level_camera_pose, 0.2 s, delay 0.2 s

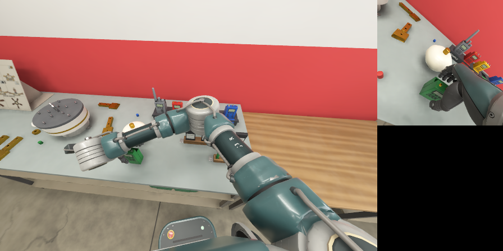R -255 500 263, 0 100 0, 11 0 99, 67, tips 15 6 125, 21 88 126, 5 87 125, -13 88 122, -28 90 109. Base. Head -9 50. Camera 1379, 0 77 64, 100 0 0
R436625316500600500511500599067t500500500i500500500m500500500r500500500l500500500 B500500500 E500500

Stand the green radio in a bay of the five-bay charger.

R436626316500600500510500599061t500504500i500497500m499495500r500495500l500496500
